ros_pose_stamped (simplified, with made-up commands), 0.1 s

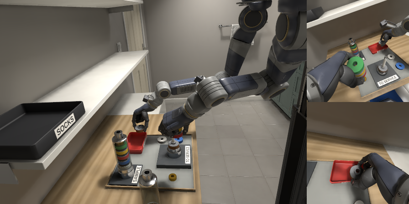R 601 -139 103, 12 29 -95, 91 -41 -1, 27, tips 16 17 124, 17 74 126, 6 45 63, -10 43 56, -22 42 50. L 400 103 232, 0 -38 -93, -100 0 0, 41, tips 15 -17 124, 24 -73 125, 7 -74 125, -10 -43 56, -22 -42 51. Base. Camera 346 735 632, 18 -90 -40, -98 -15 -10
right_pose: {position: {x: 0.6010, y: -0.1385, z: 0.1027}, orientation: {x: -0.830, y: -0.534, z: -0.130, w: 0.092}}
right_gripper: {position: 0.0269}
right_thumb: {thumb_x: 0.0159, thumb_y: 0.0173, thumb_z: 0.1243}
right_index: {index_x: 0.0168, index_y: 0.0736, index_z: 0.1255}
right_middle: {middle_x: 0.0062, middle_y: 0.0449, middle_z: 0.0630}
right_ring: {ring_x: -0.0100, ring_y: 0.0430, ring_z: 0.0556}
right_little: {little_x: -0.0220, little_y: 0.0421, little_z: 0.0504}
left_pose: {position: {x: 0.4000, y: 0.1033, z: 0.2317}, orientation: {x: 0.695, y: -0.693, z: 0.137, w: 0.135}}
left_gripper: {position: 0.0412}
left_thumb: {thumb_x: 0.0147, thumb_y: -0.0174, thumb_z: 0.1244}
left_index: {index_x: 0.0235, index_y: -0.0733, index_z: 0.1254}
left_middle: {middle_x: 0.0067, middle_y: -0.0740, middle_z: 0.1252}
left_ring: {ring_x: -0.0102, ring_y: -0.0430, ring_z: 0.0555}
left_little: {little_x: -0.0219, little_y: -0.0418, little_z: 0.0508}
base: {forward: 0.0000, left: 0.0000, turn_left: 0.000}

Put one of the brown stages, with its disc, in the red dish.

right_pose: {position: {x: 0.6246, y: -0.1517, z: 0.0817}, orientation: {x: -0.850, y: -0.504, z: -0.129, w: 0.078}}
right_gripper: {position: 0.0120}
right_thumb: {thumb_x: 0.0190, thumb_y: 0.0542, thumb_z: 0.1123}
right_index: {index_x: 0.0203, index_y: 0.0381, index_z: 0.1124}
right_middle: {middle_x: 0.0063, middle_y: 0.0449, middle_z: 0.0630}
right_ring: {ring_x: -0.0099, ring_y: 0.0425, ring_z: 0.0556}
right_little: {little_x: -0.0214, little_y: 0.0413, little_z: 0.0509}
left_pose: {position: {x: 0.4001, y: 0.1033, z: 0.2319}, orientation: {x: 0.695, y: -0.693, z: 0.137, w: 0.135}}
left_gripper: {position: 0.0258}
left_thumb: {thumb_x: 0.0160, thumb_y: -0.0405, thumb_z: 0.1194}
left_index: {index_x: 0.0222, index_y: -0.0633, index_z: 0.1235}
left_middle: {middle_x: 0.0065, middle_y: -0.0618, middle_z: 0.1213}
left_ring: {ring_x: -0.0103, ring_y: -0.0431, ring_z: 0.0553}
left_little: {little_x: -0.0212, little_y: -0.0409, little_z: 0.0515}
base: {forward: -0.0002, left: 0.0000, turn_left: 0.000}
